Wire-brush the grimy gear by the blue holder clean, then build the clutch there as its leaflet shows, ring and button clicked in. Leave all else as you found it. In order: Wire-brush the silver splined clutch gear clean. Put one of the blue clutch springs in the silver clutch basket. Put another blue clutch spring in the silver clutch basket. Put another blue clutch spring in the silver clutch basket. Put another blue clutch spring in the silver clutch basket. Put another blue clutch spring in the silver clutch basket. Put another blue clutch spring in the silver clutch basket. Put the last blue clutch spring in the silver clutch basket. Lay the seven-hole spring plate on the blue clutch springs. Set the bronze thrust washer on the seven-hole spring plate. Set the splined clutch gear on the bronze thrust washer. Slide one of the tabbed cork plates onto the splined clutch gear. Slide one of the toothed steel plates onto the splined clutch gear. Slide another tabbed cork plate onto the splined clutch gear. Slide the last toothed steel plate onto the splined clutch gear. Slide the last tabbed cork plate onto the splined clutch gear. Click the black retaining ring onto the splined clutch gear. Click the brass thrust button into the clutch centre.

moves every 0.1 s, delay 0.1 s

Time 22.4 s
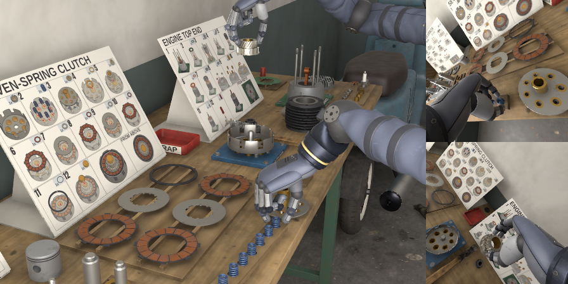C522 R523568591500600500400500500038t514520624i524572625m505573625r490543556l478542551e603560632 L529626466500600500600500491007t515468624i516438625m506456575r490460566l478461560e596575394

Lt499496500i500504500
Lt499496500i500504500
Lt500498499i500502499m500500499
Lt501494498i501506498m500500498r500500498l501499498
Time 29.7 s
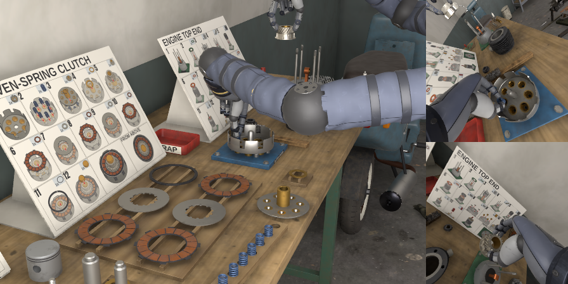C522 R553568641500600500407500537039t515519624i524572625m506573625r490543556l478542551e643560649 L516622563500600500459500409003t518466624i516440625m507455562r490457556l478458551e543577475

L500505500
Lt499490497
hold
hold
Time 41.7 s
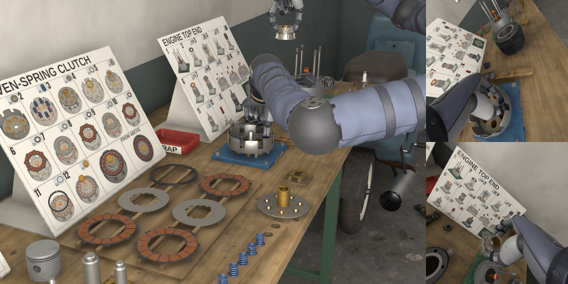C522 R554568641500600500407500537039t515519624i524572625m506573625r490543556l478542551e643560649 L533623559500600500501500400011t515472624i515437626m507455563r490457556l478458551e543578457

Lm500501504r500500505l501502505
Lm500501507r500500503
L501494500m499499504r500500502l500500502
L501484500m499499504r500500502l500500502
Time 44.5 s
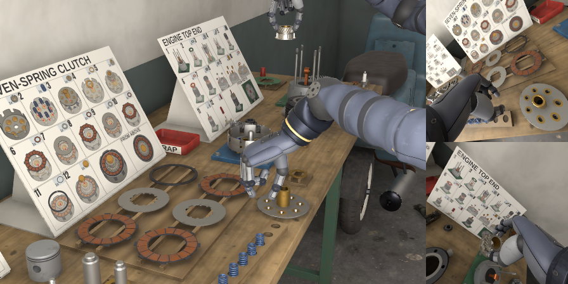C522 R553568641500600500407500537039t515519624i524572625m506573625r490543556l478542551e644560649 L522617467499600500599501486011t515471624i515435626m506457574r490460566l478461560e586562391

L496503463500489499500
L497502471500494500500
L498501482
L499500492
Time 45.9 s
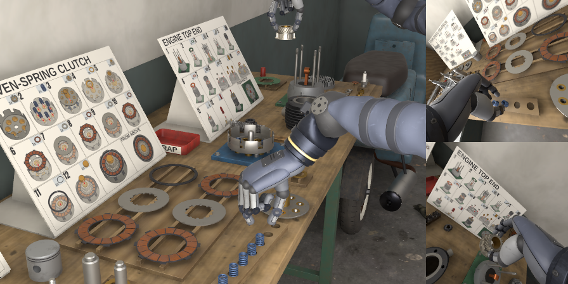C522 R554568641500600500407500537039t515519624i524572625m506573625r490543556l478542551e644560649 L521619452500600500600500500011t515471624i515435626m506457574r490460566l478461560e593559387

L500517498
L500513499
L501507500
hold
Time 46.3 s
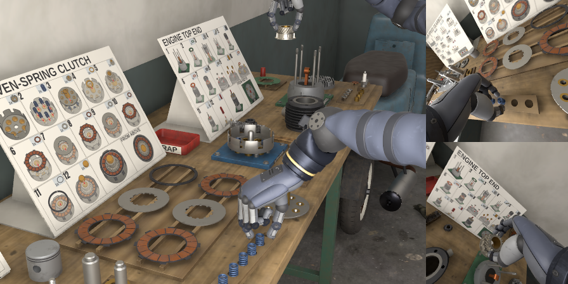C522 R553568641500600500407500537039t515519624i524572625m506573625r490543556l478542551e644560649 L521626451501600500600499500011t515471624i515435626m506457574r490460566l478461560e593559387

hold
hold
Lt500495500i500506500
hold
Lt500495500i500506500
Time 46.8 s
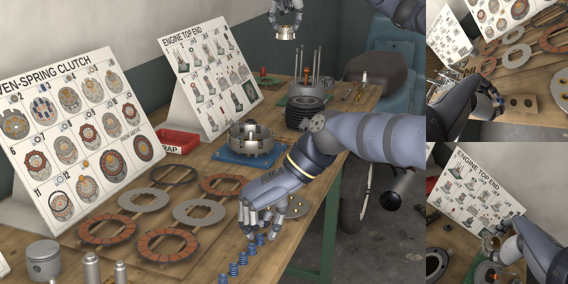C522 R553568641500600500407500537039t515519624i524572625m506573625r490543556l478542551e644560649 L521626451500600500600500500007t515469624i515438626m506457574r490460566l478461560e593559387

hold
Lt501496499i501506498
Lt501492497i502510496m500500497r500500498l501499498
Lt501488496i502512495r500500497
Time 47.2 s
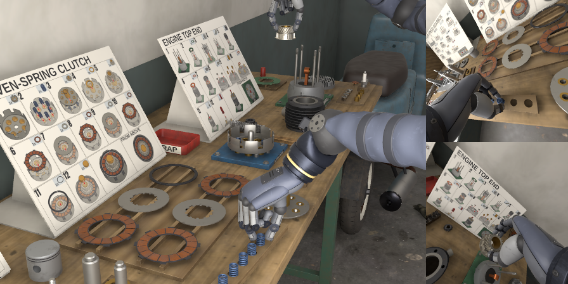C522 R554568641500600500407500537039t515519624i524572625m506573625r490543556l478542551e644560649 L521626451500600500600500500004t515468625i516441626m506457574r490460566l478461560e593559387

Li502511496m500500497l501500497
L500495501m500500497r500500497l501500497
L500485504500499500500m500500497r500500497
L501479514500497500500m500500497l500500498
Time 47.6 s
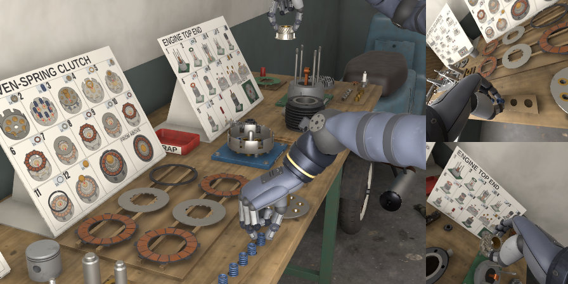C522 R553568641500600500407500537039t515519624i524572625m506573625r490543556l478542551e644560649 L521624451501600500600499501003t515467624i516442625m506456570r490460562l479460556e593559388

L503480529500495500500i501510497m500500497r500500497l500500498
L504483541500493500500
L503486548500492500500m500500497r500499497l500499498e453514526
L504488550500491500500
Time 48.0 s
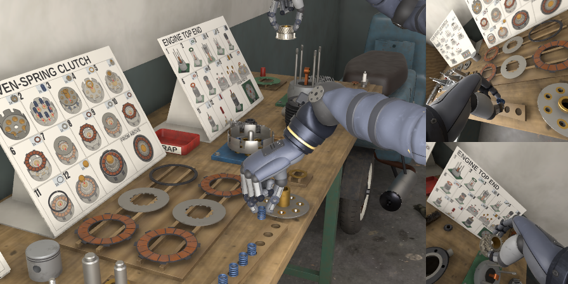C522 R554568641500600500407500537039t515519624i524572625m506573625r490543556l478542551e644560649 L522616466500600500600500509003t515467624i516441625m506456567r490460559l479460554e578565395

L504488551500491500500m500500497r500499498l500499498
L505491552500491500500
L505492552500491500500
L505493552500491500500t502489497m500499499r500499499l500499499e460506559
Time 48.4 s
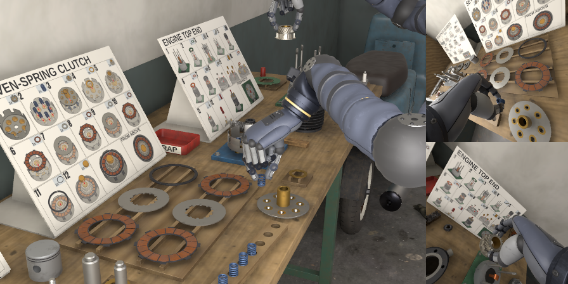C522 R554568641500600500407500537039t515519624i524572625m506573625r490543556l478542551e644560649 L524611489500600501597500523003t515467624i516441625m507456564r490459557l478459552e556570417

L505494552500491499500e465492561
L505494552500491500500e471481561
L505494552500491500500r499498499e477473560
Re501499501 L505496552500491500500e484472561
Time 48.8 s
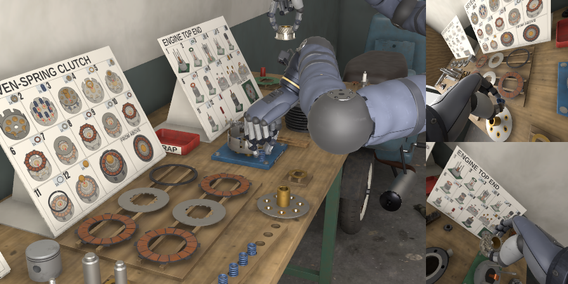C522 R553568641500600500407500537039t515519624i524572625m506573625r490543556l478542551e643561649 L526609512500600501593500537004t516467624i516441625m507455563r490458556l478458551e543563444

L504496552500491500500e491470563
L505498552500491500500e497469562
L505500551500491500500e503473560
L504503549501492500500e508477556
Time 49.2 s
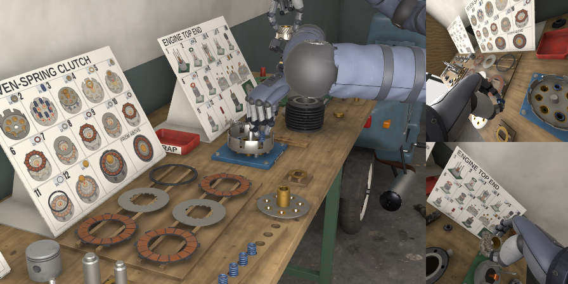C522 R553568641500600500407500537039t515519624i524572625m506573625r490543556l478542551e644560649 L528608535500600500587500550004t516467624i516441625m507455563r490457555l478458551e541550472

L504508543501493500500e510490550
L503512530501495500500e508503537
L502518514
L500517502
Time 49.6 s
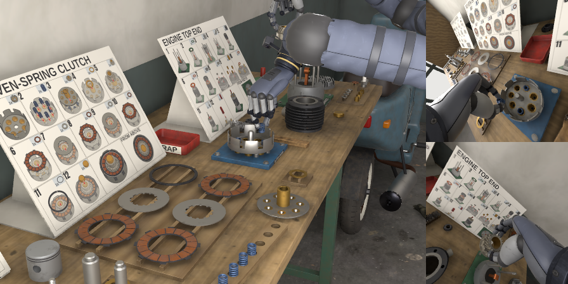C522 R554568641500600500407500537039t515519624i524572625m506573625r490543556l478542551e643561649 L530612552500600500582500558004t516467624i516441625m507455563r490457555l478458551e545550488

L500508498500500501500
hold
hold
hold
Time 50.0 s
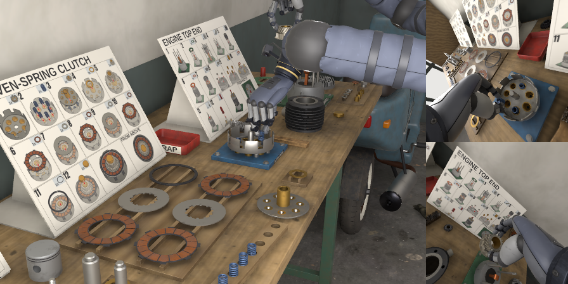C522 R553568641500600500407500537039t515519624i524572625m506573625r490543556l478542551e643561649 L530616552500600500581500558004t516467624i516441625m507455563r490457555l478458551e545551488

L499504500
L499510500t500489496i502511496
L500512500
L500511500
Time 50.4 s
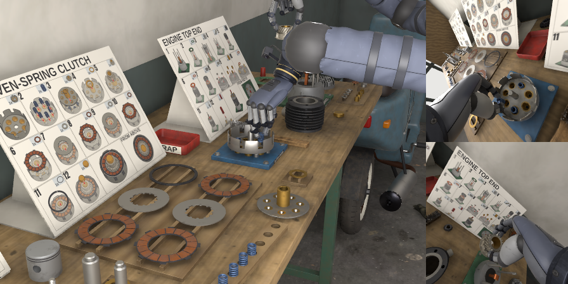C522 R553568641500600500407500537039t515519624i524572625m506573625r490543556l478542551e643561649 L529618552500600500582500558004t515467624i516441625m507455563r490457555l478458551e545553489

L500510500
L500509499
hold
hold
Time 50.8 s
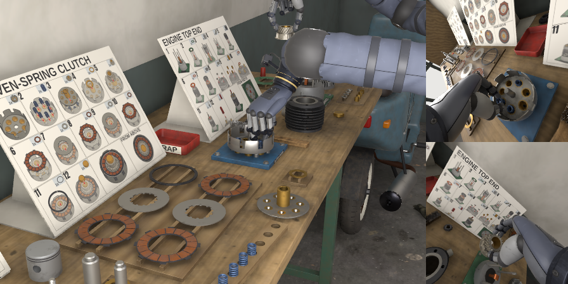C522 R554568641500600500407500537039t515519624i524572625m506573625r490543556l478542551e643561649 L529623552500600500582500558004t515467624i516441625m507455563r490457555l478458551e544556489

L501500500
hold
Lt501492498i501508498
Lt500497499i500503499
Lt500501500i500499500
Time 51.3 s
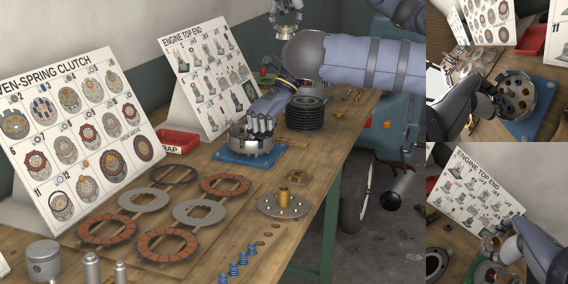C522 R554568641500600500407500537039t515519624i524572625m506573625r490543556l478542551e643561649 L529623552500600500582500558004t515467624i516441626m507455563r490457555l478458551e544556489

Lt500502500i500498500
Lt500503500i500497500
Lt500503500
Lt500502500i500497500m500500501r500501501l500500501
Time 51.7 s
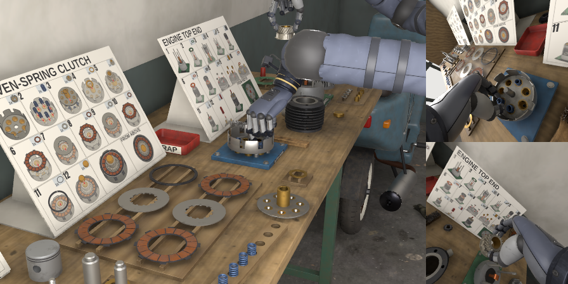C522 R554568641500600500407500537039t515519624i524572625m506573625r490543556l478542551e643561649 L529623552500600500582500558009t515470624i516438626m507455563r490457555l478458551e544556489

Lm500502504r500502504l500502504
L500498500i499498500m500501507l500501503
L500489500m500500505r500502506l501501504
L500479498m500500503r500500504l501500502
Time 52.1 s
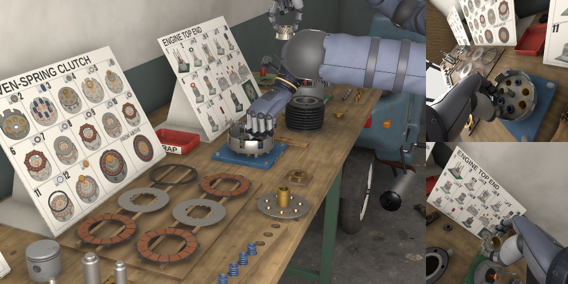C522 R553568641500600500407500537039t515519624i524572625m506573625r490543556l478542551e643561649 L529621552500600500582500558010t515471624i515435626m507456569r490459560l478459554e545555489

L499474490500501500500m500500502r500500503l501502504
L498474480500503500500r500500502e496480476
L496483465500505500500m500500502r500500502l501501503e496472464
L495493453500507499500m499500502r500500502e496478452
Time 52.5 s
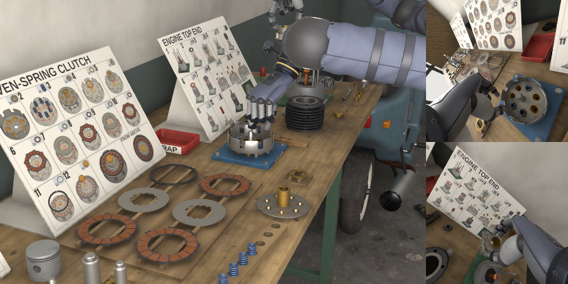C522 R554568641500600500407500537039t515519624i524572625m506573625r490543556l478542551e644560649 L528611544499600500584500554010t515471624i515435626m507457571r490459564l479461558e543546479

L495499449500508499500m499500502r500500502e497490445
L494501449500508500500m500500502l500500501e500496444
L494502450500508500500m500500502e504498443
L495503450500508500500e509498444
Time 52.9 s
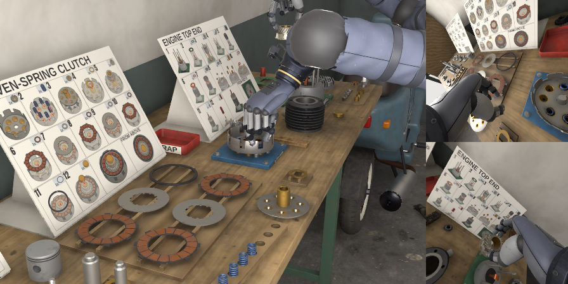C522 R553568641500600500407500537039t515519624i524572625m506573625r490543556l478542551e644560649 L525611521500600501590500543010t515471624i515435626m506457573r490459566l479461560e543543454

L495504450499507500500
L495504450499507500500
L494505449500508499500
L494505449500508500500
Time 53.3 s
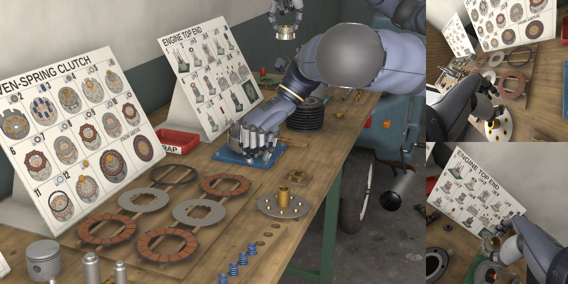C522 R553568641500600500407500537039t515519624i524572625m506573625r490543556l478542551e643560649 L523613499500600501595499532010t515471624i515435626m506457574r490459566l479461560e551545428

L495505450500507500500
L495505450500507500500
L495506450500507500500
L495505450500507500500
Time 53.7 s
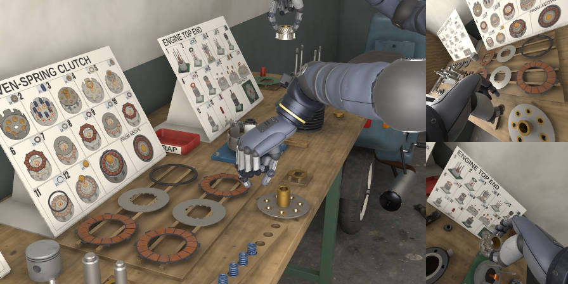C522 R554568641500600500407500537039t515519624i524572625m506573625r490543556l478542551e643560649 L520616476500600501598499521010t515471624i515435626m506457574r490459566l479461560e567552404

L494505450500506500500
L494505451500506500500
L495504454499505500500
L496503460500504500500
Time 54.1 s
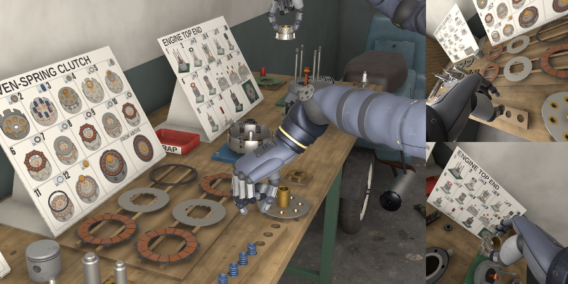C522 R554568640500600500407500537039t515519624i524572625m506573625r490543556l478542551e643560649 L518618455501600500599499512010t515471624i515435626m506457574r490459566l479461560e587560390

L497502468500503500500
L498501477
L499500488
L500500496
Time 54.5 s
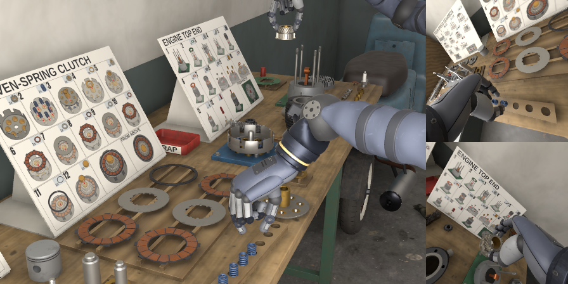C522 R554568641500600500407500537039t515519624i524572625m506573625r490543556l478542551e643560649 L517619444501600500600499509010t515471624i515435626m506457574r490459566l479461560e596564386

Rt501528492m500485494
hold
L500501500
L500508499500500501500
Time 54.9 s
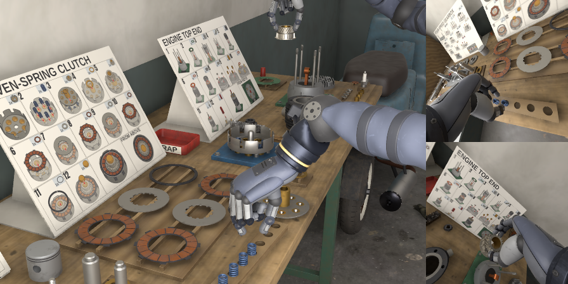C522 R554568641500600500407500537038t514519624i524572625m506573625r490543556l478542551e643560649 L517619444501600500600499509010t515471624i515435626m506457574r490459566l479461560e596564386

L500515498
L500516498500500501500
L500514499
L500507500
